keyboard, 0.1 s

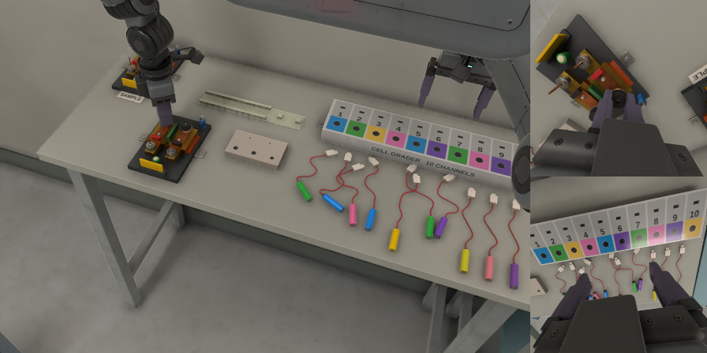R 374 634 718, 0 100 0, 94 0 -33, 94. L -205 758 801, 0 100 0, -31 0 95, 21. Base. Camera 819, 2 77 64, 100 -2 0

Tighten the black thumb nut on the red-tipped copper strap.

L> z15
